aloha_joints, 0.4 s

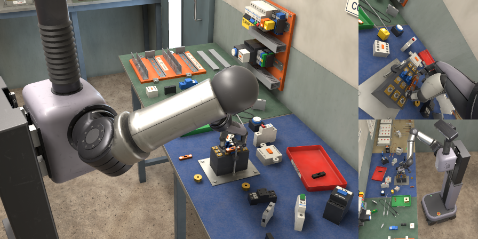R joints 128 32 39 123 60 58 -67, 478 -95 93, 0 0 -100, 97 -25 0, 28, tips 13 11 104, 12 67 105, 6 37 62, -9 34 55. Torso joints 801. Base. Camera -148 -757 792, 46 70 -55, 83 -55 0
[2.226, 0.566, 0.682, 2.147, 1.050, 1.004, -1.171, 0.34, 0.013, 0.011, 0.104, 0.012, 0.067, 0.105, 0.006, 0.037, 0.062, -0.009, 0.034, 0.055, 0.801, 0.000, 0.000, 0.000]

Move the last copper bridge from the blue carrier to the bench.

[2.226, 0.566, 0.682, 2.147, 1.050, 1.005, -1.171, 0.13, 0.013, 0.021, 0.103, 0.013, 0.056, 0.104, 0.005, 0.036, 0.060, -0.009, 0.034, 0.053, 0.801, 0.000, 0.000, 0.000]
